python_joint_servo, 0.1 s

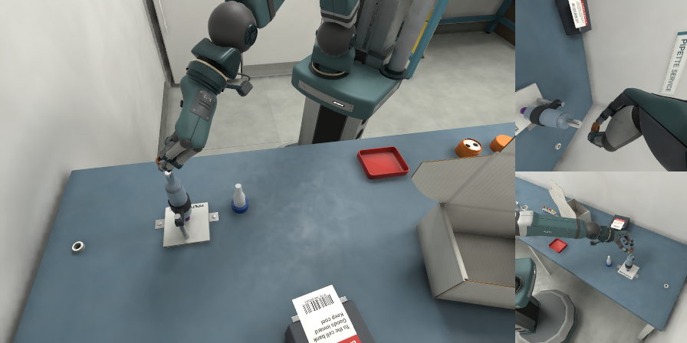R joints -7 21 91 12 -58, 733 64 219, 55 -45 -71, 64 76 2, 8, tips 16 31 124, 16 63 125, 7 45 63. Torso joints 487. Base. Camera 865 390 576, -47 -41 -78, -66 75 0
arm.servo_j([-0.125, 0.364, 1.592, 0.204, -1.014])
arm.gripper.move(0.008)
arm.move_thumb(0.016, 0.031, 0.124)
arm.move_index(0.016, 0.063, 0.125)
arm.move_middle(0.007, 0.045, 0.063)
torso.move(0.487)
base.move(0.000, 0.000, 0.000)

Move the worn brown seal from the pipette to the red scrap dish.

arm.servo_j([-0.125, 0.366, 1.586, 0.207, -1.015])
arm.gripper.move(0.000)
arm.move_thumb(0.016, 0.033, 0.123)
arm.move_index(0.015, 0.060, 0.124)
arm.move_middle(0.007, 0.045, 0.066)
